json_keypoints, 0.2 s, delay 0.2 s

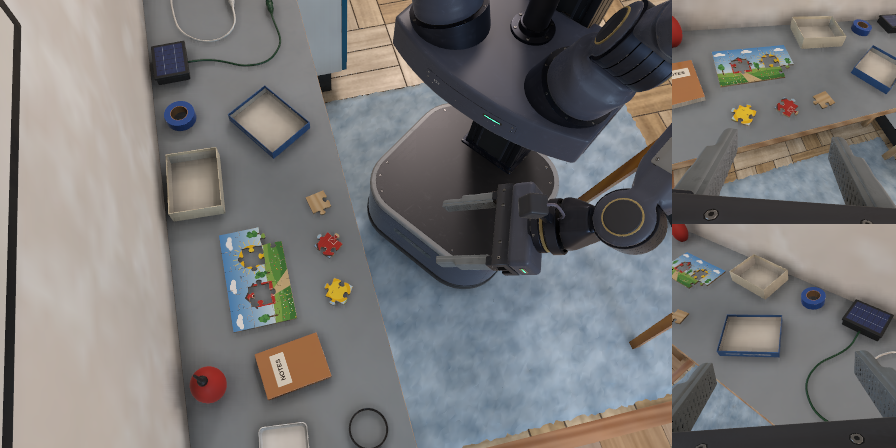R 284 -346 1029, 81 5 -59, 8 -100 2, 110. L 513 171 990, 39 -72 -58, -84 -53 9, 72. Camera 836 262 1680, -30 -29 -91, -67 74 -1
{"right": {"points": [187.7, -352.1, 1100.0, 279.4, -280.9, 1028.2, 289.3, -410.5, 1030.1]}, "left": {"points": [467.0, 257.6, 1059.3, 474.5, 147.0, 994.2, 552.2, 195.7, 985.5]}}

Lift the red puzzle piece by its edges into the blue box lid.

{"right": {"points": [187.2, -352.2, 1100.0, 279.0, -281.0, 1028.3, 289.0, -410.6, 1030.3]}, "left": {"points": [467.9, 179.0, 1040.0, 510.0, 87.4, 965.4, 556.6, 143.4, 958.8]}}
